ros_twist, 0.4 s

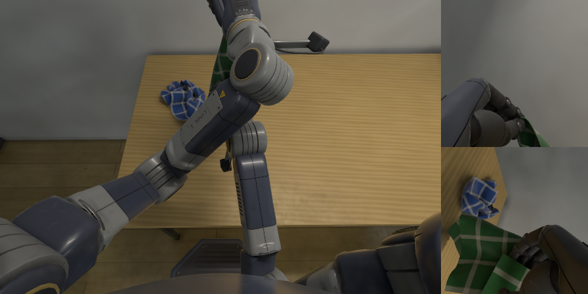R 518 -29 1003, 74 -41 -53, 49 87 0, 40, tips 15 19 124, 21 74 125, 4 74 126, -12 75 122, -28 77 109. L 565 -29 1233, 79 12 -61, -59 -16 -79, 0, tips 19 -49 123, 22 -58 128, 5 -41 121, -12 -47 121, -27 -48 109. Base. Head 0 60. Camera 99 0 1479, 50 0 -87, 0 -100 0

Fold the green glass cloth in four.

right_twist: {linear: {x: -0.009, y: 0.005, z: 0.000}, angular: {x: 0.00, y: 0.00, z: 0.00}}
right_gripper: {position: 0.026}
right_thumb: {thumb_x: 0.000, thumb_y: 0.010, thumb_z: 0.000}
right_index: {index_x: 0.000, index_y: -0.015, index_z: 0.000}
right_middle: {middle_x: 0.000, middle_y: -0.018, middle_z: 0.000}
right_ring: {ring_x: 0.000, ring_y: -0.018, ring_z: 0.000}
right_little: {little_x: 0.000, little_y: -0.014, little_z: 0.000}
left_twist: {linear: {x: 0.000, y: 0.000, z: 0.000}, angular: {x: 0.00, y: 0.00, z: 0.00}}
left_gripper: {position: 0.000}
left_thumb: {thumb_x: 0.000, thumb_y: 0.000, thumb_z: 0.000}
left_index: {index_x: 0.000, index_y: 0.000, index_z: 0.000}
left_middle: {middle_x: 0.000, middle_y: 0.000, middle_z: 0.000}
left_ring: {ring_x: 0.000, ring_y: 0.000, ring_z: 0.000}
left_little: {little_x: 0.000, little_y: 0.000, little_z: 0.000}
cmd_vel: {linear: {x: 0.000, y: 0.000}, angular: {z: 0.000}}
head: {pan: 0.00, tilt: 0.00}
